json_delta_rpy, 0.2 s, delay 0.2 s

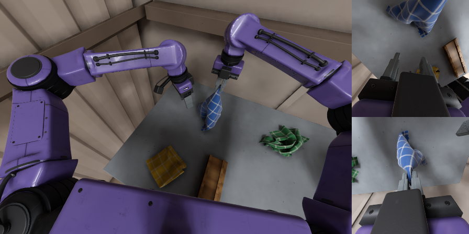R 545 -112 230, 0 0 -100, 28 96 1, 11. L 483 20 191, 2 -27 -96, -85 -51 13, 50. Base. Head 9 56. Camera 120 11 600, 55 8 -83, 15 -99 0

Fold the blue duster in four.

{"right": {"position": {"x": -7.0, "y": -7.6, "z": 13.7}, "rotation": {"roll": -0.4, "pitch": -0.1, "yaw": 7.3}, "grip": 0.02}, "left": {"position": {"x": 3.2, "y": -2.7, "z": 2.0}, "rotation": {"roll": -6.1, "pitch": -1.4, "yaw": -4.9}}}
